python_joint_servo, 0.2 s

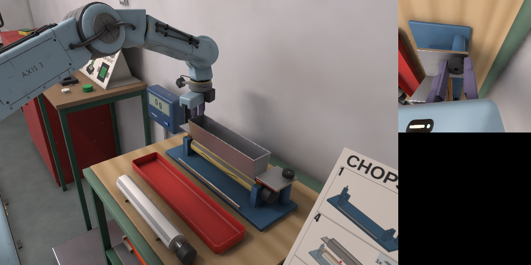R joints -21 68 -18 49 -4 78 57, 734 177 117, 0 0 -100, 95 31 0, 25. Torso joints 579. Base. Camera 213 -495 533, 53 69 -49, 79 -61 1
arm.servo_j([-0.370, 1.185, -0.312, 0.847, -0.067, 1.357, 0.988])
arm.gripper.move(0.025)
torso.move(0.579)
base.move(0.000, 0.000, 0.000)

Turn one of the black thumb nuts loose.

arm.servo_j([-0.341, 1.171, -0.203, 0.859, -0.169, 1.333, 0.553])
arm.gripper.move(0.000)
